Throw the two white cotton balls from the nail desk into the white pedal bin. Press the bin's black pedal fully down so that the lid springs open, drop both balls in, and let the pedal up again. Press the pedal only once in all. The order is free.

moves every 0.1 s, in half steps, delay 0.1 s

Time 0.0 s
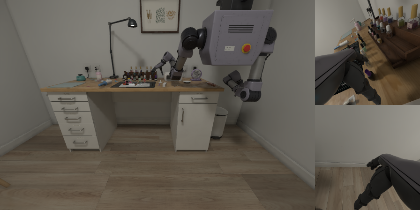C522 R698581505510599514582500443096t515488623i526605624m505606625r484606622l460602603e656557437 L498539584499599512600500508096t515512623i526395624m505394625r484394622l460398603e539532511

hold
R500496500 L500496500
R500486500e500486500 L500488500e500488500
R500474500e500472500 L500474500e500472500
R500462500e500460500 L500460500e500460500
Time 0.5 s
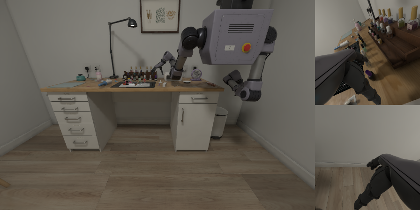C522 R698578505510599514582500443096t515488623i526605624m505606625r484606622l460602603e656554437 L498537584499599512600500508096t515512623i526395624m505394625r484394622l460398603e539529511

R500452500e500458503 L500450500e500454503
R500448500e500458503 L500448500e500454503
R500452500e500458503 L500452500e499456501
R500456500e500458500 L500456500e500456500
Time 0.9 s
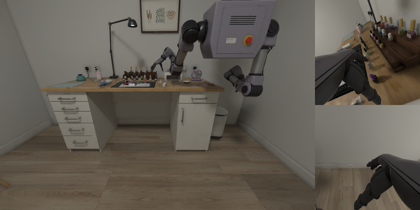C522 R698569505510599514582500443096t515488623i526605624m505606625r484606622l460602603e656548437 L498528584499599512600500508096t515512623i526395624m505394625r484394622l460398603e539522511

R500458500e500456500 L500456500e500456500
R500458500e500458500 L500458500e500458500
R500456500e500458500 L500458500e500458500
R500456500e500456500 L500456500e500456500
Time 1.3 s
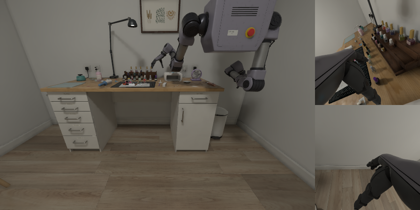C522 R698560505510599514582500443096t515488623i526605624m505606625r484606622l460602603e656539437 L498518584499599512600500508096t515512623i526395624m505394625r484394622l460398603e539513511

R500458500e500456500 L500458500e500456500
R500456500e500456500 L500456500e500456500
R500456500e500456500 L500456500e500456500
R500458500e500456500 L500458500e500456500
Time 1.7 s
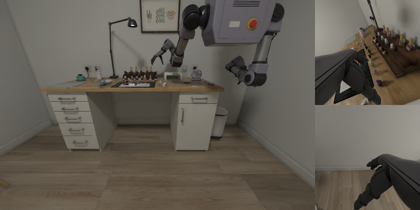C522 R698551505510599514582500443096t515488623i526605624m505606625r484606622l460602603e656530437 L498509584499599512600500508096t515512623i526395624m505394625r484394622l460398603e539504511

R500458500e500456500 L500458500e500456500
R500462500e500456500 L500462500e500458497
R500470500e500456497 L500470500e500462494
R500484500e500472497 L500484500e501476496
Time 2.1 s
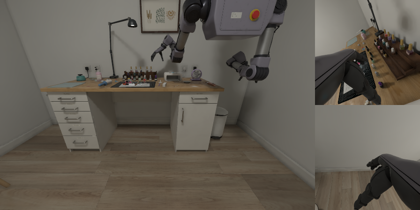C522 R698542505510599514582500443096t515488623i526605624m505606625r484606622l460602603e656520437 L498501584499599512600500508096t515512623i526395624m505394625r484394622l460398603e539495511

hold
hold
hold
hold
hold
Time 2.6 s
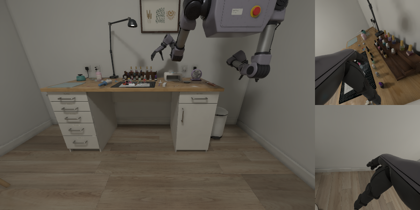C522 R698541505510599514582500443096t515488623i526605624m505606625r484606622l460602603e656517437 L498500584499599512600500508096t515512623i526395624m505394625r484394622l460398603e539492511

R499498501500498500500t500503501i500497501m500497500r500497500l501498501 L504502498500504500500t500497501i500503501m500503500r500504500l501502501
R497500503501494501500t500507501i499493501m500493500r501493500l501495503 L511504497499510499500t500496501i500505501m500505500r500505500l501503502
R496500504501490501500t500510501i499490501m500490500r501490500l502493504 L519508493497520494500t500495501m500505500r500505500
R495500506502486504500t500511500i499490500m500489500r501489500l501494503 L528510493497530494500t500496501i500505500m500505500r500505500
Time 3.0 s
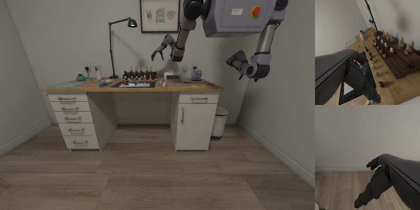C522 R697541506508599515584501446089t515495624i525598626m505600625r485600622l461598605e655517436 L500501583501599511600499500094t515508624i525399626m505398625r484398622l461401605e540494509

R491500510503482506500t500510500i499490500m500489500r501489500l501493503 L533512490495534493500t500494500i500505500m500505500r500505500l500502501
R491502513503478506500t500510500i499490500m500489500r501489500l502493503 L538516488495536493500m500505500r500505500l501502501
R489502515503476506500t500511500i499490500m500489500r501489500l502491502 L536514490495536493500t500496500i500505500m500505500r500505500l501503501
R489502515505476507500t500512500i499490500m500489500r501489500l502490501 L536514490495538493500t500496500i500504500m500505500r500505500
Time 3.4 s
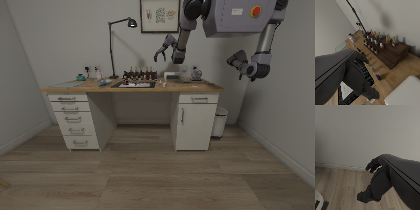C522 R695541508503599517590505457067t515505624i524587626m505588625r486587622l463590609e654516435 L507503581507599508597494478084t515502624i525404626m505403625r485404622l461403606e541497506

R489500515505476507500t500504500i500499500m500499500r500495500 L536514490495538493500t500495500i500504500m500505500r500505500
R488500513505474507500t501515498i500493499m500496499r500496500l501494500 L536516487495538493500i500504500m500505500r500505500l500501501
R489500512503474506500t500499500i500498500m500498500l500500499 L536514487495536493500t500496500i500504500m500505500r500505500l501504502
R488500513505476507500t500502500i500495500m500495500r500497500l501498500 L537514485495536493500t500496500i500504500m500505500r500505500l501507503
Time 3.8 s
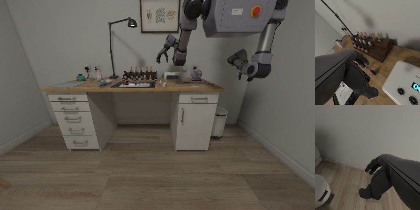C522 R693542511495598520596510474048t516518624i523580625m505581625r486579622l465580609e653516432 L514506579513599501588489454073t515497624i524410626m505409625r485410622l462404606e543501501

R489498515505476507500t500503500i500497500m500499500l500498500 L539514484498536493500t500495500i500504500m500505500r500505500l500501500
R488496513505476507500t501518497i499491499m500497499 L540516480503538494500i500505500m500505500r500505500l500501500
R489496512504476504500t500501500i500499500m500499500 L540516477504538496500t500496500i500505500m500505500r500505500l501503501
R488494513507474501500t499495501i500502500 L543516477506538497500t499496500i500505500m500505500r500505500l502507502
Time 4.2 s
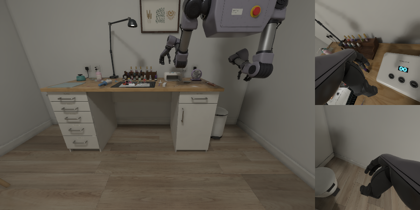C522 R690541514487597521599515492034t516526623i523573625m505578625r487577622l465578609e654515430 L523509575516599497572486432063t516493624i524415626m505415625r486416622l463408608e545505496

R486494512508476500500m500500501 L543516477506536497500t499496500i500505500m500505500r500505500l502509501
R485494513508476500500 L541516475504536496500t500496500i500505500m500505500r500505500
R486494512507476501500 L538514473504536496500t500496500i500505500m500505500r500505500l501504500
R485492513508476500500 L540514474506538497500t500496500i500505500m500505500r500505500l501505500
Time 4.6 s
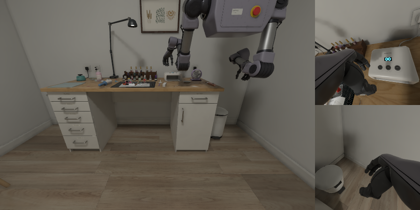C522 R687540517483596523598515513045t515517625i523577625m505577625r487577622l465578609e652514426 L532513569518598496548488413051t515488624i523422626m505422625r486423622l465418609e549510486

R486490512508476500500 L540516471507536495500t500496500i500505500m500505500r500505500l501505500
R485488511508476500500 L538516470508536497500t500496500i500505500m500505500r500505500l501504500
R486488512507474501500 L541514467513536498500t500496500i499505500m500505500r500505500l501505500
R486488512507476501500 L544514467515534498500t500495500i499505500m500505500r500505500l501505500
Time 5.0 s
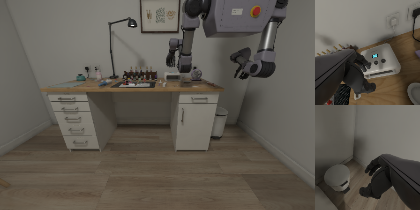C522 R683538520479594525594513530045t515517625i523577625m505577625r487577622l465578609e652514424 L541516563518598497524493403040t515483624i523428626m505428625r487429622l466424609e551514476

R488486511508476500500 L543514464517534499500t500495500i499505500m500505500r500505500l501505500
R486486509510476498500 L541514464517532499500t500495500i499506500m500505500r500505500l501505500
R485484511511476497500 L539514463517532499500t500495500i499506500m500505500r500505500l501505500
R485482511512478495500 L536514463518532498500t500495500i499506500m500505500r500505500l501505500
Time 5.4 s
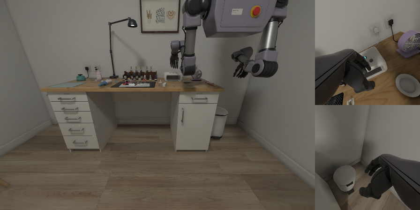C522 R681534522475593527588509547045t515517625i523577625m505577625r487577622l465578609e652513421 L549519555519598505500505400028t515477625i522435626m505435625r488435622l467430609e556516463

R486480509514480494500 L535512464520532499500t500495500i499506500m500505500r500505500l501505500
R485482508514480494500 L535512461521532500500t500495500i499506500m500505500r500505500l501505500
R486480509514480494500 L536514460523528502500t500495500i499506500m500505500r500505500l501505500
R486478509512478495500 L535514459527524503500t500495500i499506500m500505500r500505500l501505500
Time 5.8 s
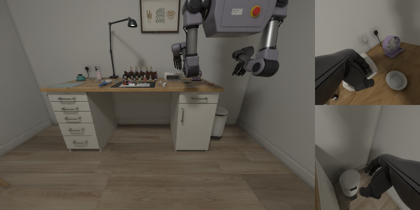C522 R678531524476592531581502559045t515517625i523577625m505577625r487577622l465578609e650512419 L556521549520597514480518404017t515472625i521441626m505440625r488440622l468436609e557517453

R486478509511478494500 L533512457530522503500t500495500i499506500m500505500r500505500l501505500
R488480508511480494500 L532512456530522503500t500494500i499506500m500505500r500505500l501505500
R486482506512482495500 L526512459528522501500t500494500m500505500r500505500l501505500
R489486506510484495500 L525510463527520503500t500494500i500503499m500504500l501505500
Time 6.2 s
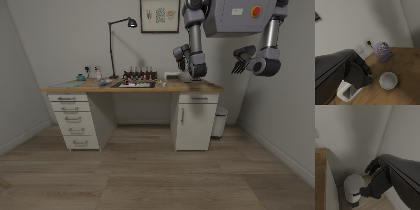C522 R675526526475590536570492571045t515517625i523577625m505577625r487577622l465578609e650511416 L563523540522592532463538416003t515465625i521448626m505447626r489447622l470443609e562515432

R493490505507490498500 L520508472520516502500t500494500m500503500l501505500
R497494503504494498500 L512504484513510501500t500494500r500501500
L504502493t500495498i500502499m500502499
Lt502485494i499508497m500504498
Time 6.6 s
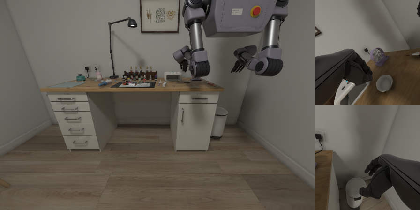C522 R674525527474589537566488574045t515517625i523577625m505577625r487577622l465578609e651510415 L566524536523589540456546423000t515460625i521449626m505449626r489449622l471447610e561513424

Lt502482492i499510496m500505497
Lt501491497i500506498m500502499
R500500500t500493500i499493500m500508500r501493500l501493500 Lt501498500i500503499m500501500
Rt500480500i499493501m500516501r501493502l502490501 Li500502499m500501500
Ri499493501m500516501r501493502l503487499 Lt501498499m500501500
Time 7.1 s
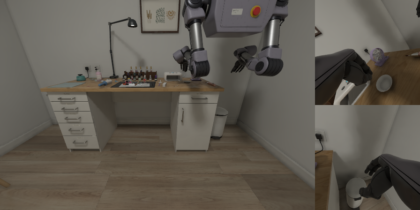C522 R674525527474589537566488574048t515514625i523574625m505581626r487574622l466574609e651510415 L566524536523589540456547423000t515459624i521449626m505450625r489449622l471448609e561513423

Ri499493501m500516500r501492501l503487498
Ri499493501m500516499r501490499l503487498
Ri499493500m500512499r501489499l503488497 Lt500497499
Ri499492499r501490498l502488496
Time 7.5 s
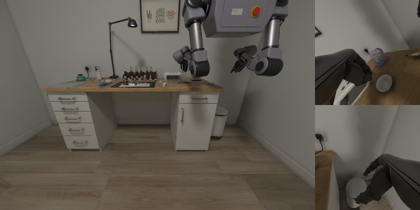C522 R674525527474589537566488574072t515498625i522564627m505605626r488562623l470556608e651510415 L566524536523589540456547423000t515459624i521449625m505451625r489449622l471448609e561513423

Ri499490499l502488495
Ri499493499l502489494
Rl502489494
Rl502490493
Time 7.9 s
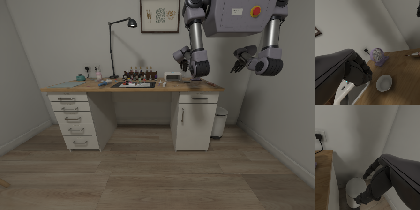C522 R674525527474589537566488574068t515497625i521555626m505606626r488555621l473542601e651510415 L566524536523589540456547423000t515459624i521449625m505451625r489449622l471448609e561513423

Rl502491493
Lt501496499i500503499
Rl501497495
Rl500498496 B500502500
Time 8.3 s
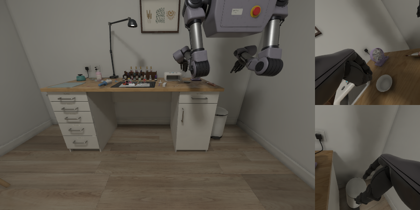C522 R674525527474589537566488574068t515497625i521555626m505606626r489555621l475533594e651510415 L566524536523589540456547423000t515459624i521449625m505451625r489449622l471448609e561513423

Rl500499496 B500505500
Rl500499496 L500500500 B499509500
Rl500499496 B499513500
Rl500499496 B498517500
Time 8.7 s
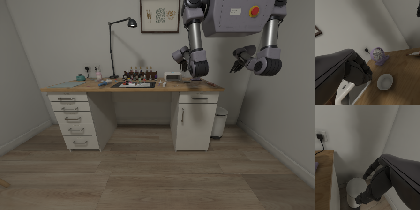C522 R671525526474589537566488574068t515497625i521555626m505606626r489555621l475531588e648510415 L563525536523589540456547423000t515459624i521449625m505450625r489449622l471448609e558513423

Rl500499496 B498520500
Rl500499496 B498524500
Rl500499496 B498527500
Rl500500496 B497531500
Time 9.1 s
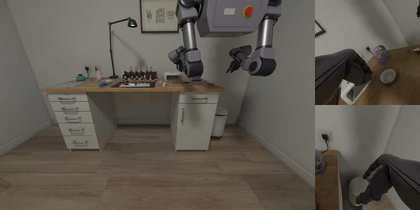C522 R663525526474589537566488574068t515497625i521555626m505606626r489555621l475530583e641510414 L555525535523589540456547423000t515459624i521449625m505450625r489449622l471448609e551513423

Rl500500496 B496535500
Rl500500496 B496538500
Rl500500497 B496542499
B496545499
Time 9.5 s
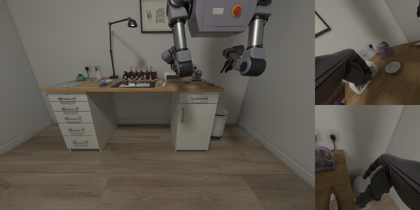C522 R646525524474589537566488574068t515497625i521555626m505606626r489555621l475530578e623510413 L538525533523589540456547423000t515459624i521449625m505450625r489449622l471448609e532513421

B496548500
B496550500
Lt500497499 B495554500
R497500500 B495556500
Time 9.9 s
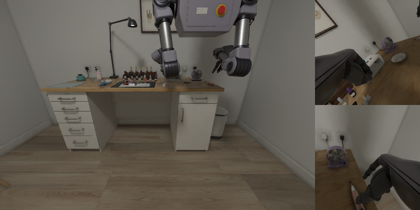C522 R628525523474589537566488574068t515497625i521555626m505606626r489555621l475530577e608510411 L520524532523589540456547423000t515459624i521449625m505450625r489449622l471448609e517513420

B494559500
B494562500
B494564499
B494567499
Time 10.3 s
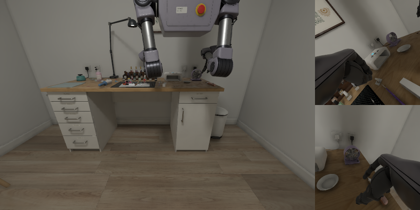C522 R603525520474589537566488574068t515497625i521555626m505606626r489555621l475530577e583510409 L495525529523589540456547423000t515459624i521449625m505451625r489449622l471448609e493513417

B494569500
B494571500
B493573500
L497500500 B493575500
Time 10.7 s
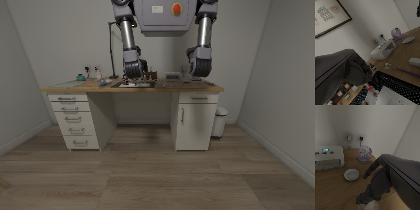C522 R575524518474589537566488574068t515497625i521555626m505606626r489555621l475530577e555510407 L467525527524588540456547423000t515459624i521449625m505450625r489449622l471448609e465513415

B493575500
B493577499
B493577499
B493577500
